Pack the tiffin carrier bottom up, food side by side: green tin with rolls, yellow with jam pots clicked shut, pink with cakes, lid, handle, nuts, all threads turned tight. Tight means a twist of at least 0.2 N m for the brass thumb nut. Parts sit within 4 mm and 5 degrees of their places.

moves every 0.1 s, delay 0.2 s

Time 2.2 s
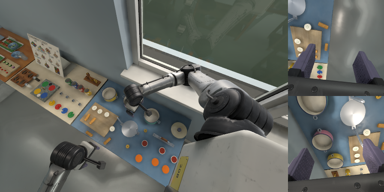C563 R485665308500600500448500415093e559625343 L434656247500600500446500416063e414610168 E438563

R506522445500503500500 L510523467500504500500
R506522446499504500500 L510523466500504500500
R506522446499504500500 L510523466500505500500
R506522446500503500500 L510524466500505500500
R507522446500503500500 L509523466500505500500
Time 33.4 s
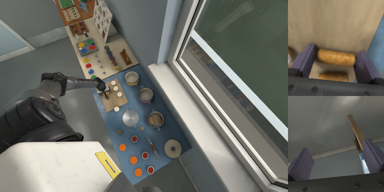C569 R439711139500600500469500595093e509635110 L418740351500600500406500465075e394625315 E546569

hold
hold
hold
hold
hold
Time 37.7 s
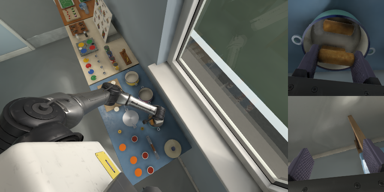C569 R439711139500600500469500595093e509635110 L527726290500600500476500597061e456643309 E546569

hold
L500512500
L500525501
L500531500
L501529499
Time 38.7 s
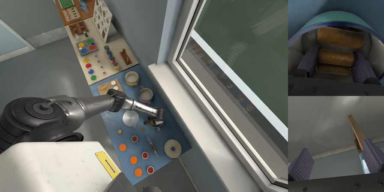C569 R439711139500600500469500595093e509634110 L529740291500600500476500597061e463646301 E546569

L491500498
L488501498
L489501497
hold
L498500499500500500509
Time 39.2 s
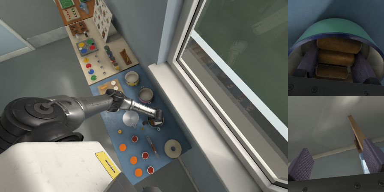C569 R439711139500600500469500595093e509634110 L525741290500600500476500597061e459647302 E546569

hold
hold
hold
hold
L500500500
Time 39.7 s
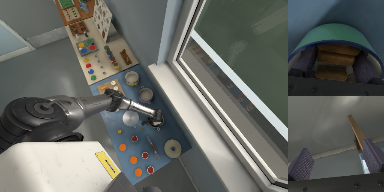C569 R439711139500600500469500595093e509635110 L524741290500600500476500597070e459647302 E546569

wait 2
L500481500
L499461501
L495452510500502500500e481484531
L489457519500505500504
L481473533500509500500
L474489544500512501500
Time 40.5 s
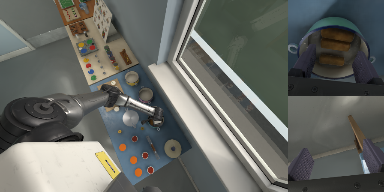C569 R439711139500600500469500595093e509634110 L523726292500600500478500597070e451641313 E546569

L470498550500514501500
L468500550499514500500
L465501548499514500500
L462500545500514500500
L460500541500514500500
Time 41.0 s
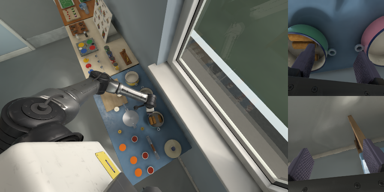C568 R439711139500600500469500595093e509635110 L509721315500600499500501600074e438632325 E546569

L457500538500514500500e472478516
L454500536500514500500
L452500534500514500500
L451500532500513500500
L451500531500513500500
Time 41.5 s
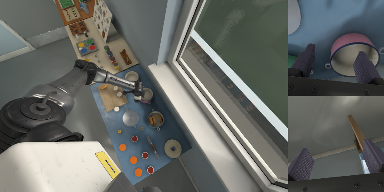C569 R439711139500600500469500595093e509635110 L490721334500600500523500597074e427623332 E546569

L452500532501514500500
L451500532501514500500
L450501529500514500500
L448502527500514500500
L447503524500514500500
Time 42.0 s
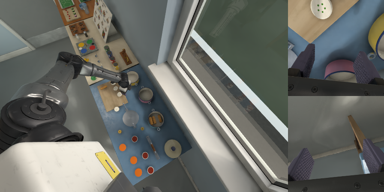C568 R439711139500600500469500595093e509634110 L462721352500600500548500588074e410612334 E546569

L446503520500514500500
L445505516500514500500
L444506513500514500500
L443507510500514500500
L444507508500514501500
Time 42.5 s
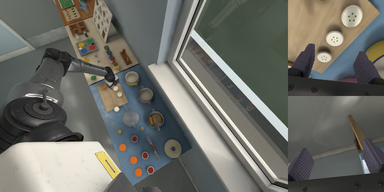C568 R439711139500600500469500595093e509634110 L437723363500600500566500575074e403608333 E546569

L451506506500512501500e491501494
L461505504500510500500e493502495
L477503503501506500500
hold
hold
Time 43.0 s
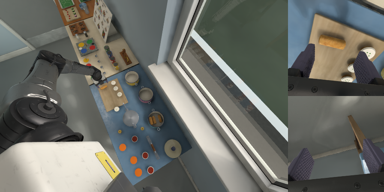C569 R439711139500600500469500595093e509635110 L409726367500600500582500557074e396609330 E546569

hold
L506513496500503500500
L511525492500506500500
L511530491499505500500
L505524496500503500500
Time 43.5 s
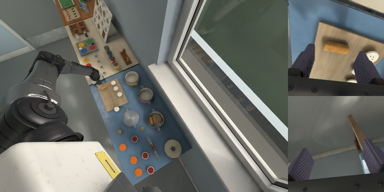C568 R439711139500600500469500595093e509634110 L410729366500600500584500554074e399613328 E546569

L500513500
hold
hold
L500500500500500500487
hold
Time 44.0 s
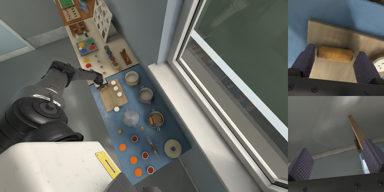C569 R439711139500600500469500595093e509634110 L412737365500600500586500551074e403620326 E546569

hold
hold
L500500500500500500497
hold
hold
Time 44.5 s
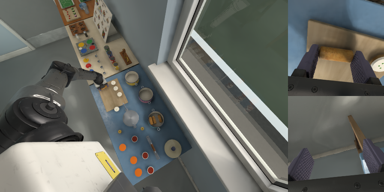C569 R439711139500600500469500595093e509634110 L412737365500600500586500551062e403620325 E546569

L503481500500499500500
L506466498500498500500
L503472499
L502491498
hold
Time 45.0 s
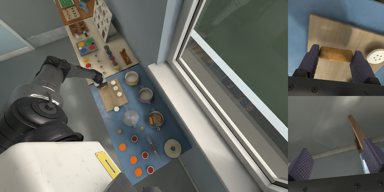C569 R439711140500600500469500595093e509634110 L413729365500600500585500552060e397610330 E546569

hold
L499499501
hold
hold
L502482499500499500500
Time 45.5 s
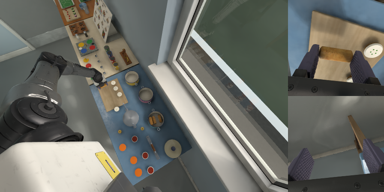C568 R439711139500600500469500595093e509634110 L414728364500600500585500553060e397610329 E546569

L508465497500498500500
L523467491500493500500
L541482482500489500500
L553495475500486500500
L553498476500485500500
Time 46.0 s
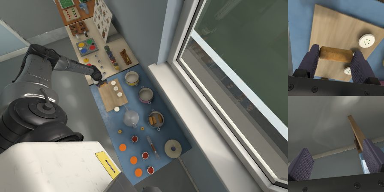C568 R439711140500600500469500595093e509634110 L420718361500600500581500558060e393600332 E546569

L552499477500485500500
L552500477500485500500
L553501476500485499500
L553500476499485499500
L553500477499485500500
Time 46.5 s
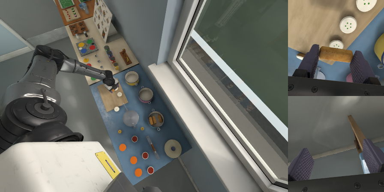C568 R439711139500600500469500595093e509634110 L444717350499600500566500575060e399605333 E546569

L552500477500485500500e527521500
L552500476500485500500
L552500476500486500500
L552500476500486500500
L551501474500485500500
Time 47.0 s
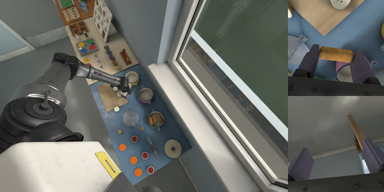C569 R439711139500600500469500595093e509634110 L474717336500600500540500591060e414618332 E546569

L550502473500485500500
L549503470500485500500
L547504467500485500500
L544505464500485500500
L541507462500485500500e535521481
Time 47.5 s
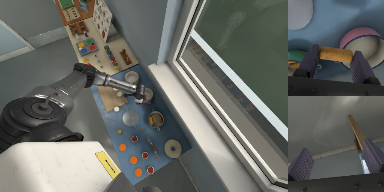C569 R439711139500600500469500595093e509634110 L498717323500600500517500598060e428628328 E546569

L540507460500485500500e535520478
L539508459500486500500e535519475
L537508459500486500500
L531508463500487500500
L525506470500490500500
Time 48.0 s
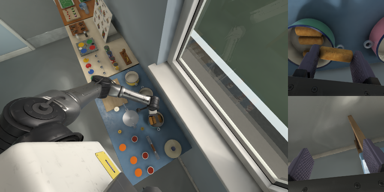C568 R439711139500600500469500595093e509634110 L521721301500600499488501599060e450641313 E546569

L514503483501495500500
hold
hold
hold
hold
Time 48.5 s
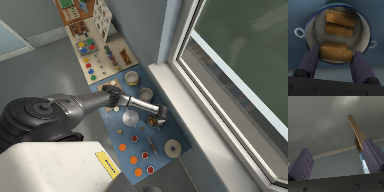C569 R439711139500600500469500595093e509634110 L530723291499600500476500597060e457645307 E546569

L501515500
L501530501
L500533500
L500524499500500499500
L499514500
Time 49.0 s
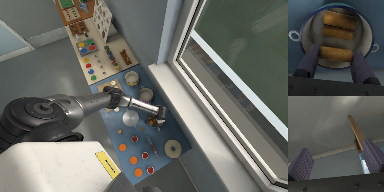C568 R439711139500600500469500595093e509634110 L530731291499600500476500597060e460646302 E546569

L499507500500500500508
hold
L501500500
hold
hold
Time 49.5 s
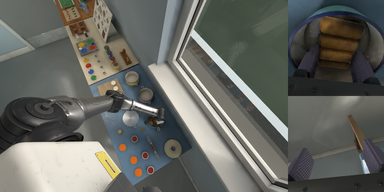C569 R439711139500600500469500595093e509634110 L530737291500600500476500597060e461647300 E546569

hold
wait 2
L500482500
L500465500500498500500
L497462498500493500500e484494517
L495472494500486500500e486497509
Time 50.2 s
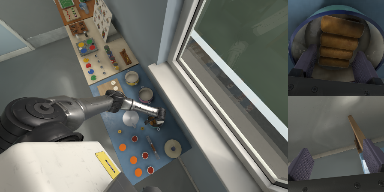C569 R439711139500600500469500595093e509634110 L530734291500600500476500597068e460647302 E546569

L494484491500482500500
L494492491500481500460
L494497490499481500460
L494499490500481500460
L494500490500481500460
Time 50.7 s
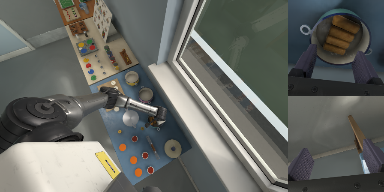C569 R439711139500600500469500595093e509634110 L527721288500600500451500587068e452647304 E546569

L494501490500481500500
L494500491500481500500
L493501491500481500500
L494501491500481500500
L494501491500481500500
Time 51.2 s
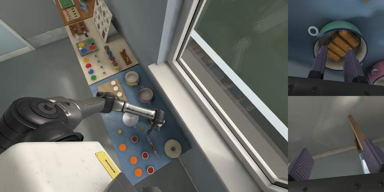C569 R439711139500600500469500595093e509634110 L525721283500600500427500568028e448650299 E546569

L494500491500481500500
L493500491500481500500e492505490
L494500491500481500500
L495500491500481500500
L495501490500481500500
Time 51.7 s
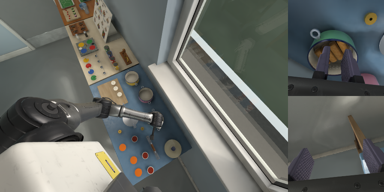C569 R439711139500600500469500595093e509635110 L521721278500600500408500539024e444653293 E546569

L494501490500482500500
L493500491500482500500
L494500492500481500500
L494501491500481500500
L495501491500482500500
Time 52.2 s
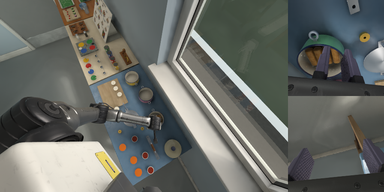C569 R439711139500600500469500595093e509634110 L518721274500600500400500506024e439656285 E546569

L495500493500485500500e495502490
L496500495500489500500
hold
L499500498500498500500
hold
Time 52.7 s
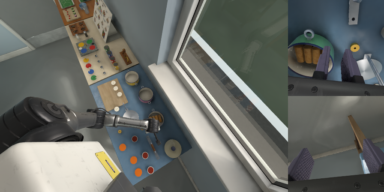C569 R439711139500600500469500595093e509634110 L515722270500600500403500478024e436657279 E546569

hold
L497505515
L493511529
L490514539
L490514536
